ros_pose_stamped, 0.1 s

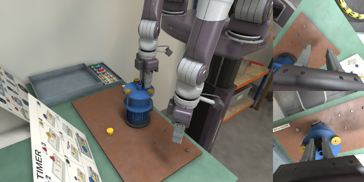R 356 7 202, 0 0 -100, 11 99 0, 23. L 415 269 179, 1 0 -100, 81 58 0, 46. Base. Camera 784 547 639, -48 -67 -57, -83 56 3
right_pose: {position: {x: 0.3561, y: 0.0067, z: 0.2025}, orientation: {x: -0.053, y: -0.999, z: 0.002, w: 0.001}}
right_gripper: {position: 0.0228}
left_pose: {position: {x: 0.4151, y: 0.2687, z: 0.1785}, orientation: {x: 0.458, y: 0.889, z: 0.002, w: 0.002}}
left_gripper: {position: 0.0461}
base: {forward: 0.0000, left: 0.0000, turn_left: 0.000}

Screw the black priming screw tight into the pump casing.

right_pose: {position: {x: 0.3560, y: 0.0069, z: 0.2027}, orientation: {x: -0.281, y: -0.960, z: -0.002, w: 0.001}}
right_gripper: {position: 0.0000}
left_pose: {position: {x: 0.4150, y: 0.2688, z: 0.1785}, orientation: {x: 0.458, y: 0.889, z: 0.002, w: 0.002}}
base: {forward: 0.0001, left: 0.0001, turn_left: 0.000}
